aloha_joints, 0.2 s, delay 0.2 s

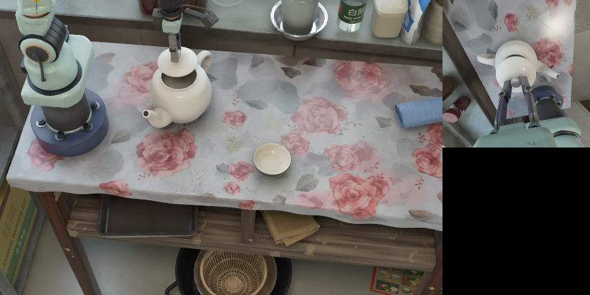R joints 1 5 20 133 2 43 18, 244 80 198, 0 0 -100, 0 -100 0, 18. Camera 475 -889 1259, -8 57 -82, 99 12 -2
[0.017, 0.080, 0.356, 2.321, 0.038, 0.745, 0.310, 0.20]

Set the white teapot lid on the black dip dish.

[0.079, 0.212, 0.277, 2.150, 0.081, 0.786, 0.133, 0.00]
